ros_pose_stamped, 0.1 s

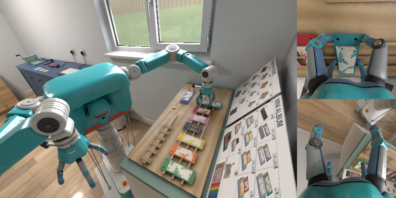R 456 -163 208, -1 -1 -100, 0 100 -1, 126, tips 0 -73 123, 72 0 123, 0 72 123, -72 0 123. L 386 602 22, 0 -1 -100, -90 43 -1, 86, tips 0 50 124, 49 0 123, 0 -49 123, -50 0 123. Base. Camera 814 -109 611, -70 44 -56, 60 79 -13
right_pose: {position: {x: 0.4561, y: -0.1626, z: 0.2082}, orientation: {x: 0.000, y: -1.000, z: 0.005, w: 0.003}}
right_gripper: {position: 0.1261}
right_thumb: {thumb_x: 0.0000, thumb_y: -0.0726, thumb_z: 0.1232}
right_index: {index_x: 0.0724, index_y: 0.0000, index_z: 0.1233}
right_middle: {middle_x: 0.0000, middle_y: 0.0724, middle_z: 0.1233}
right_ring: {ring_x: -0.0724, ring_y: 0.0000, ring_z: 0.1233}
left_pose: {position: {x: 0.3862, y: 0.6018, z: 0.0222}, orientation: {x: 0.532, y: -0.847, z: 0.004, w: 0.002}}
left_gripper: {position: 0.0858}
left_thumb: {thumb_x: 0.0000, thumb_y: 0.0504, thumb_z: 0.1237}
left_index: {index_x: 0.0492, index_y: 0.0000, index_z: 0.1234}
left_middle: {middle_x: 0.0000, middle_y: -0.0487, middle_z: 0.1235}
left_ring: {ring_x: -0.0497, ring_y: 0.0000, ring_z: 0.1235}
base: {forward: 0.0000, left: 0.0000, turn_left: 0.000}

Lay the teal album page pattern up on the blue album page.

right_pose: {position: {x: 0.4560, y: -0.1626, z: 0.2083}, orientation: {x: 0.000, y: -1.000, z: 0.005, w: 0.003}}
left_pose: {position: {x: 0.3862, y: 0.6018, z: 0.0223}, orientation: {x: 0.532, y: -0.847, z: 0.004, w: 0.002}}
left_gripper: {position: 0.0688}
left_thumb: {thumb_x: 0.0000, thumb_y: 0.0464, thumb_z: 0.1236}
left_index: {index_x: 0.0422, index_y: 0.0000, index_z: 0.1234}
left_middle: {middle_x: 0.0000, middle_y: -0.0417, middle_z: 0.1235}
left_ring: {ring_x: -0.0427, ring_y: 0.0000, ring_z: 0.1235}
base: {forward: -0.0001, left: 0.0000, turn_left: 0.000}
